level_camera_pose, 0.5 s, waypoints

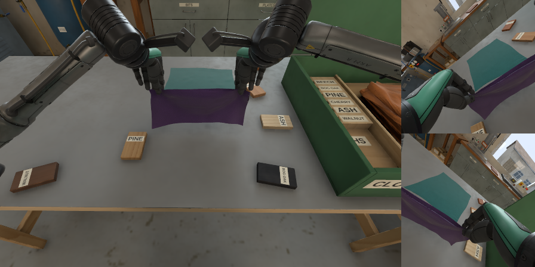R 105 281 405, 1 100 9, -1 -9 100, 0, tips 15 38 125, 22 50 126, 4 50 126, -13 47 122, -28 49 110. L -112 281 407, 0 99 10, 1 10 -99, 0, tips 16 -37 125, 23 -51 126, 4 -48 126, -13 -47 122, -28 -49 109. Base. Head 0 38. Camera 1233, 0 75 66, 100 0 0
R526570351501600509499491600000t500500500i500500500m500500500r500500500l500500500 L472570352500599510501510401000t500500500i500500500m500500500r500500500l500500500 B500500500 E500500

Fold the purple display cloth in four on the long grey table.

Rt502516494i499490496m500495497r500501500l500501500 Lt500482493i498509496m501505497l500499500
